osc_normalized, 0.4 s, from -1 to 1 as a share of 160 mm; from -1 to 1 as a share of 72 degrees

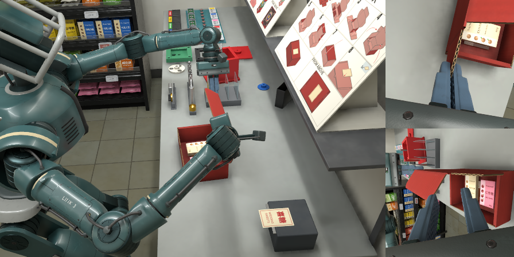R 571 -166 254, 24 81 -54, 20 -58 -79, 30. L 601 148 174, -2 -44 -90, -100 -1 3, 2. Base. Camera 381 -921 889, 10 78 -62, 99 -15 -4

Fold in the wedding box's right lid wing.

[0.080, -0.045, 0.001, -0.317, -0.364, 0.455, 0.46, 0.000, 0.000, 0.000, 0.000, 0.000, 0.000, 0.99, 0.000, 0.000, 0.000]
